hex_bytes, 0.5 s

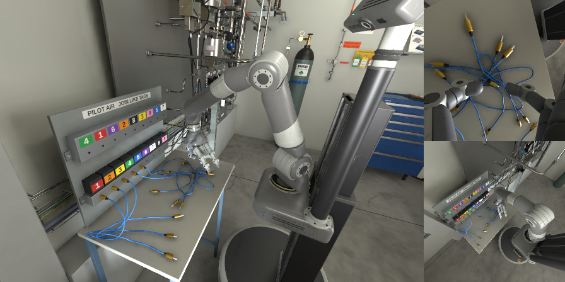R -40 536 835, 13 99 -5, 64 -12 -75, 38, tips 0 -32 158, 30 124 157, 0 29 160, -30 125 156. Camera 1353, 3 45 89, 100 -6 0

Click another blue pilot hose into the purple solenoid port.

7417D98767C978818FC05800800800800800800800800800800800800
